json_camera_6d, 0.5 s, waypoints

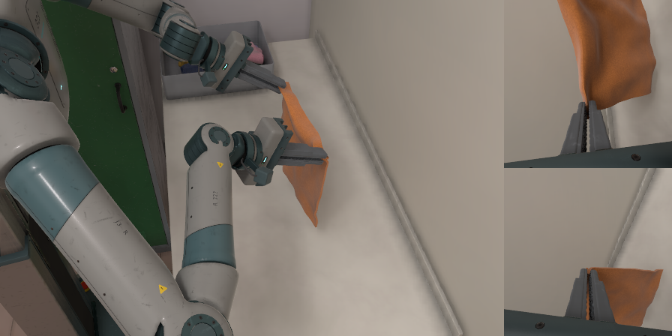R 134 -24 985, 80 3 60, -41 76 51, 5. L 62 -195 1145, 82 28 50, -55 64 54, 5. Base. Camera 1029, -1 -68 -73
{"right": {"position": [0.134, -0.024, 0.985], "rotation": [0.436, 0.652, -0.621, -0.410, 0.758, 0.508], "gripper": 0.005}, "left": {"position": [0.062, -0.195, 1.145], "rotation": [0.167, 0.717, -0.677, -0.545, 0.639, 0.542], "gripper": 0.005}, "base": [0.000, 0.000, 0.000]}

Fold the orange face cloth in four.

{"right": {"position": [0.134, -0.024, 0.985], "rotation": [0.436, 0.653, -0.620, -0.410, 0.757, 0.509], "gripper": 0.007}, "left": {"position": [0.062, -0.195, 1.145], "rotation": [0.166, 0.718, -0.676, -0.544, 0.638, 0.544], "gripper": 0.007}, "base": [0.000, 0.000, 0.000]}
